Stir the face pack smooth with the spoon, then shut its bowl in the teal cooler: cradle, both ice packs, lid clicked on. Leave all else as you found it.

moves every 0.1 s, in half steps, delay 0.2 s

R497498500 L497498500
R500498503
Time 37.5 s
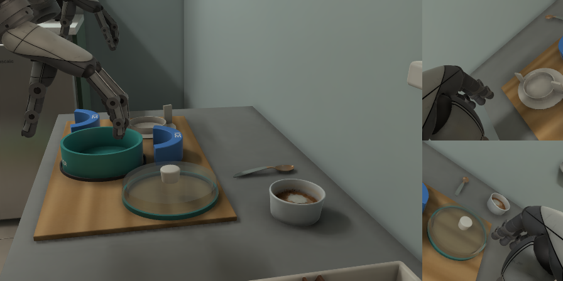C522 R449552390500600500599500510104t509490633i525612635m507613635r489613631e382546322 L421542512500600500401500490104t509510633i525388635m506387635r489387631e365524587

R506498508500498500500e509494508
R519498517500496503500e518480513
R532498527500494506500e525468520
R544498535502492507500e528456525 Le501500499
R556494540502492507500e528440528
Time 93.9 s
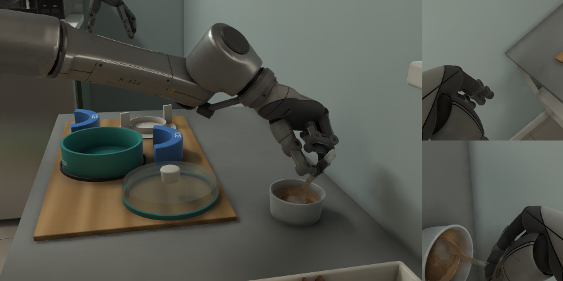C522 R539571394538574444578506562000t519545621i520558622m507548568r489546560e419519373 L424542563500600500401500490104t509510633i525388635m506387635r489387631e325518606

R475498477t502520490
R473498489t502520490
R475498501t502520490
R484498512t502520490
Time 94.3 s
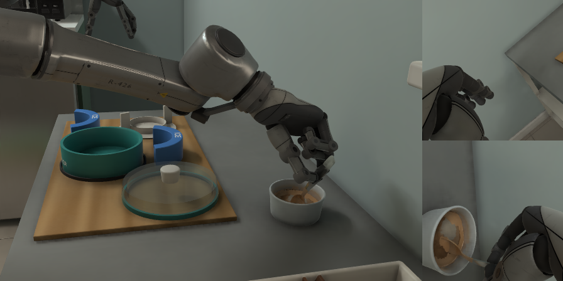C522 R535571388539574444578506562000t519545621i520558622m507548568r489546560e416517366 L424542563500600500401500490104t509510633i525388635m506387635r489387631e325518606

R494498519t502520490
R507500519t502520490
R519498517t502520490
R527498509t502520490
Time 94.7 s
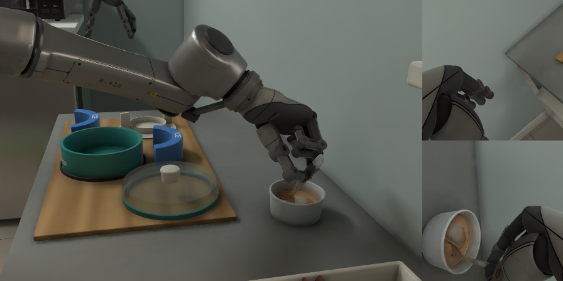C522 R533571391539574445578506562000t519545621i520558622m507548568r489546560e416516366 L424542563500600500401500490104t509510633i525388635m506387635r489387631e325518606

R530498500t502520490
R528498487t502520490
R523498480t502520490
R510498480t502520490
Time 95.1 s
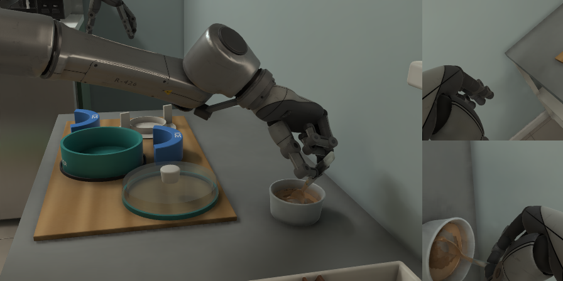C522 R539571393538574445578506562000t519545621i520558622m507548568r489546560e419520374 L424542563500600500401500490104t509510633i525388635m506387635r489387631e325518606

R495498482t502520490e500498497
R485498484t502520490
R481496488t502520490
R479498497t502520490
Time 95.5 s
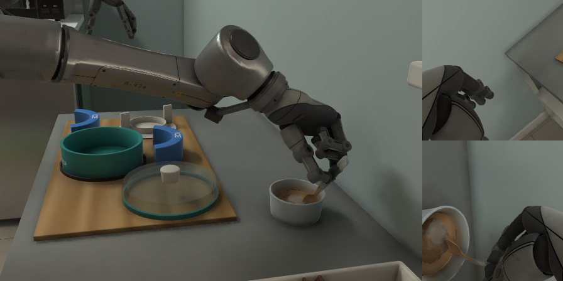C522 R541571389538574445578506562000t519545621i520558622m507548568r489546560e419520373 L424542563500600500401500490104t509510633i525388635m506387635r489387631e325518606

R476500511t502520490
R481500524t502520490
R489498533t502520490
R500498533t502520490
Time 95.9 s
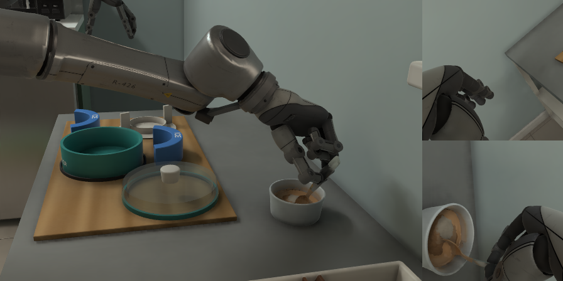C522 R537571390539574445578506562000t519545621i520558622m507548568r489546560e417518369 L424542563500600500401500490104t509510633i525388635m506387635r489387631e325518606

R509498529t502520490
R516498518t502520490
R519498506t502520490
R515498492t502520490
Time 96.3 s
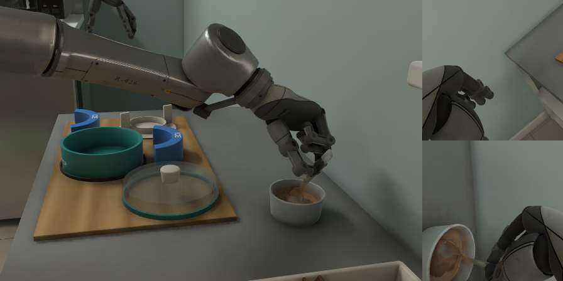C522 R538571396538574445578506562000t519545621i520558622m507548568r489546560e419519375 L424542563500600500401500490104t509510633i525388635m506387635r489387631e325518606

R508498483t502520490
R496498475t502520490
R486498474t502520490
R476498476t502520490e489484471
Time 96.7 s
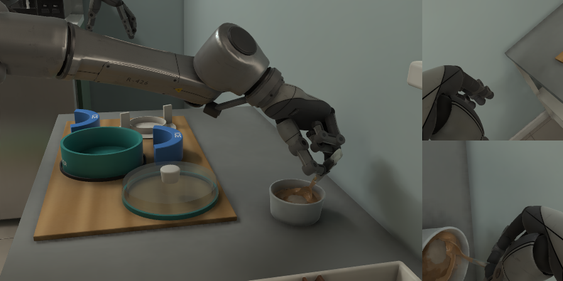C522 R541571395538574445578506562000t519545621i520558622m507548568r489546560e420521376 L424542563500600500401500490104t509510633i525388635m506387635r489387631e325518606

R467498483t502520490
R464498492t503520490
R466498502t503520490
R476498511t503520490
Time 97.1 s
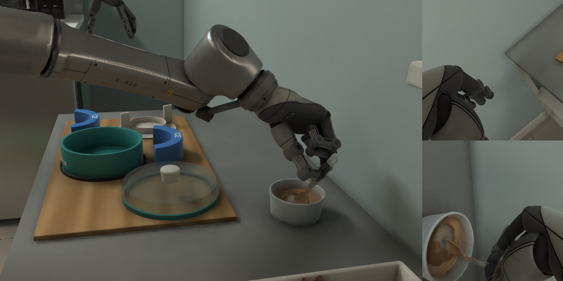C522 R536571391539574444578506562000t519545621i520558622m507548568r489546560e417516368 L424542563500600500401500490104t509510633i525388635m506387635r489387631e325518606

R490500518t503520490
R501500517t503520490
R508500515t503520490
R514498505t503520490
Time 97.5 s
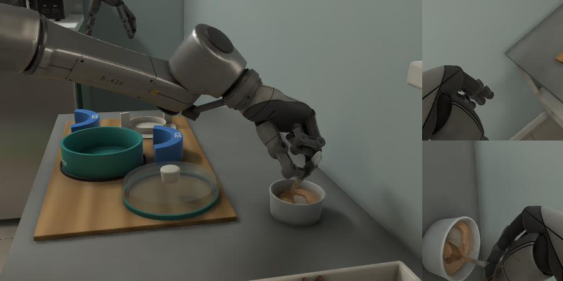C522 R533571394539574445578505562000t519545621i520558622m507548568r489546560e416515368 L424542563500600500401500490104t509510633i525388635m506387635r489387631e325518606

R522498493t503520490
R523498480t503520490
R518498474t503520490
R510496468t503520490
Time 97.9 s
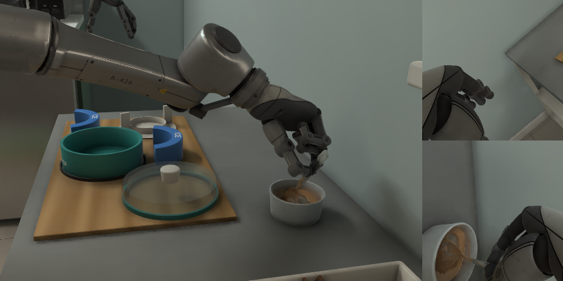C522 R537572394538574445578506562000t519545621i520558622m507548568r489546560e418518372 L424542563500600500401500490104t509510633i525388635m506387635r489387631e325518606

R500498467t503520490
R490498472t503520490
R481498480t503520490
R477498495t503520490
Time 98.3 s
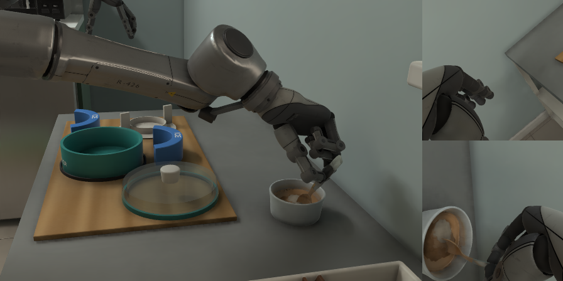C522 R539571388538574445578506562000t519545621i520558622m507548568r489546560e418519370 L424542563500600500401500490104t509510633i525388635m506387635r489387631e325518606

R479498508t503520490e494488495
R487500520t503520490
R497498527t503520490
R509498529t503520490
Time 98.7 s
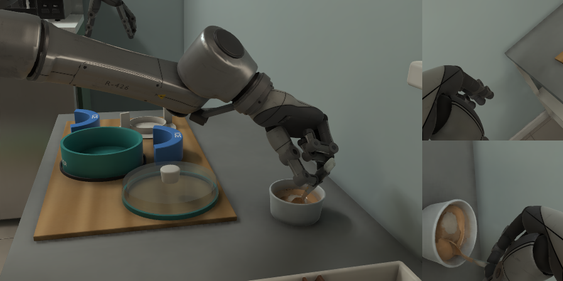C522 R536571388539574445578505562000t519545621i520558622m507548568r489546560e416516367 L424542563500600500401500490104t509510633i525388635m506387635r489387631e325518606

R517498526t503520490
R523498516t503520490
R527498509t503520490
R524498497t503520490
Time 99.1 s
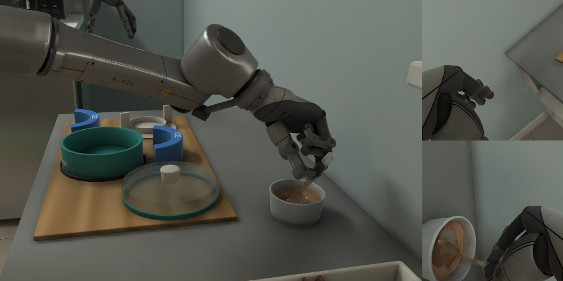C522 R538571394538574445578506562000t519545621i520558622m507548568r489546560e419519374 L424542563500600500401500490104t509510633i525388635m506387635r489387631e325518606

R516498488t503520490
R506498487t503520490
R500498492t503520490
Rt503520490
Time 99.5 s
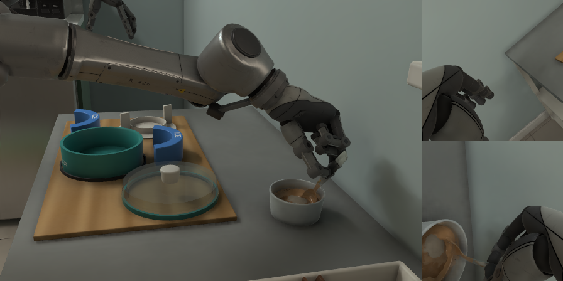C522 R543571393538574445578506562000t519545621i520558622m507548568r489546560e421522379 L424542563500600500401500490104t509510633i525388635m506387635r489387631e325518606

Rt503520490
Rt503520490
Rt503520490
Rt503521490
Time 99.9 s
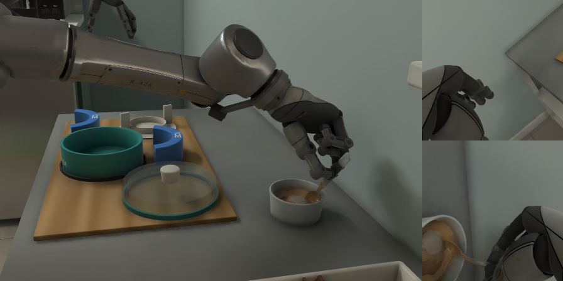C522 R543571393538574445578506562000t519545621i520558622m507548568r489546560e421522379 L424542563500600500401500490104t509510633i525388635m506387635r489387631e325518606

Rt503521490
Rt503520489
Rt503520489
Rt503520489
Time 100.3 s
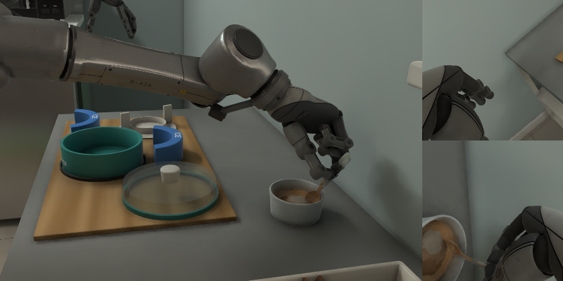C522 R543571393538574445578506562000t519545622i520558622m507548568r489546560e421522379 L424542563500600500401500490104t509510633i525388635m506387635r489387631e325518606

Rt503520489
Rt503520489
Rt503520489
Rt503520489
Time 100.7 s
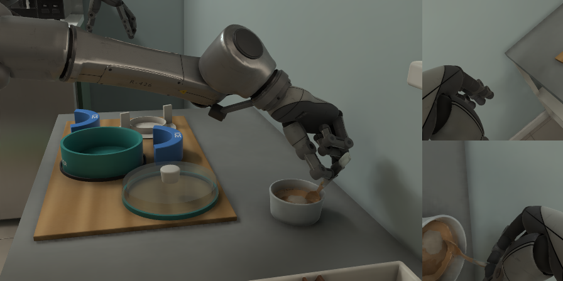C522 R543571393538574445578506562000t519545621i520558622m507548568r489546560e421522379 L424542563500600500401500490104t509510633i525388635m506387635r489387631e325518606

Rt503520489
Rt503520489
Rt503520489
Rt503520489
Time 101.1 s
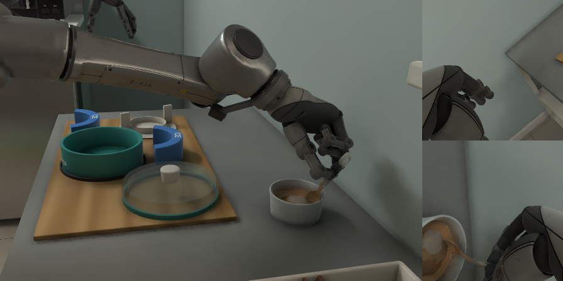C522 R543571393538574445578506562000t519545621i520558622m507548568r489546560e421522379 L424542563500600500401500490104t509510633i525388635m506387635r489387631e325518606

Rt503520489
Rt503520489
Rt503520489
Rt503520490
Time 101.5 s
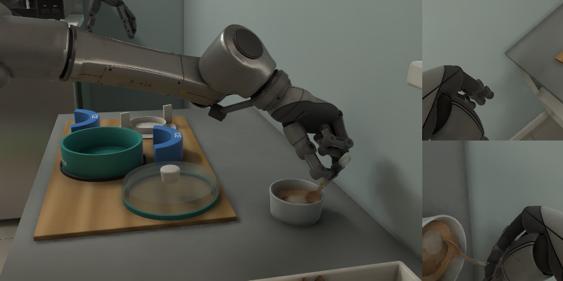C522 R543571393538574445578506562000t519545621i520558622m507548568r489546560e421522379 L424542563500600500401500490104t509510633i525388635m506387635r489387631e325518606

Rt503520490
Rt503520489
Rt503520489
Rt503520489
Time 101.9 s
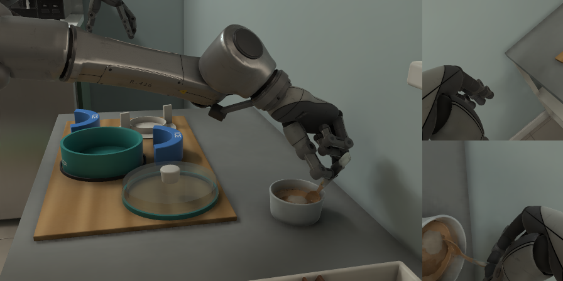C522 R543571393538574445578506562000t519545622i520558622m507548568r489546560e421522379 L424542563500600500401500490104t509510633i525388635m506387635r489387631e325518606

Rt503520489
Rt503520489
Rt503520489
Rt503520489
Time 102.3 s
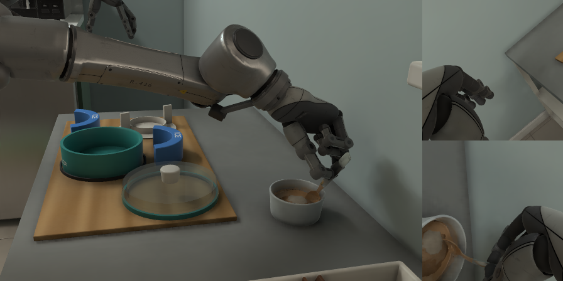C522 R543571393538574445578506562000t519545621i520558622m507548568r489546560e421522379 L424542563500600500401500490104t509510633i525388635m506387635r489387631e325518606

Rt503520490
Rt503520490
Rt503520489
Rt503520489
